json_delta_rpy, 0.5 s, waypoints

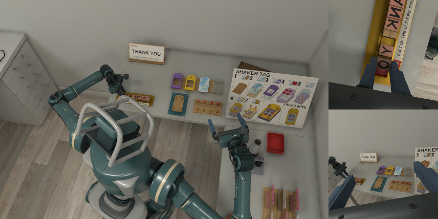R 363 -294 419, 71 68 -20, 69 -72 0, 110. L 435 365 40, 10 -26 -96, -93 -36 0, 25. Base. Camera -225 -445 1434, 42 32 -85, 54 -84 -6

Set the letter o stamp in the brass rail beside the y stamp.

{"right": {"position": {"x": 0.0, "y": 0.4, "z": -0.1}}, "left": {"position": {"x": 6.3, "y": -17.1, "z": -6.0}, "rotation": {"roll": 0.0, "pitch": 0.0, "yaw": -0.5}, "grip": 0.00}, "base": {"forward": 0.5, "left": -0.6, "turn_left": -0.1}}
